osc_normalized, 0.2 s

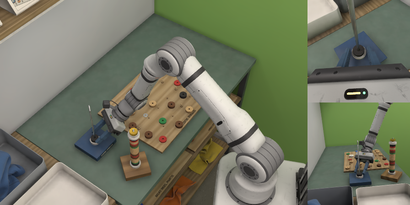R 651 -163 856, 63 43 -64, 57 -82 1, 43. Base. Camera 242 740 2175, 13 -64 -76, -98 -20 0

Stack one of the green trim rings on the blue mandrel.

[-0.121, -0.087, 0.040, 0.000, 0.000, 0.000, 0.22, 0.000, 0.000, 0.000]
